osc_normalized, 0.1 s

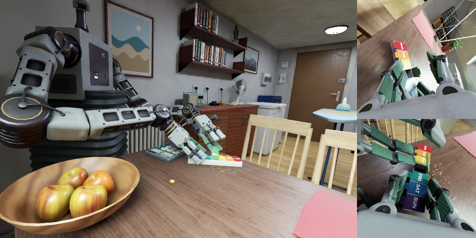R 614 -244 30, 75 -5 -66, -6 -100 0, 51. L 684 -226 79, 44 -79 -43, -2 -49 87, 60. Camera 524 -910 291, 0 99 -17, 100 1 4

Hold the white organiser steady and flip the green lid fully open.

[0.000, 0.000, 0.000, 0.000, 0.000, 0.000, 0.25, 0.008, -0.025, 0.020, 0.000, 0.000, -0.014, -0.07]
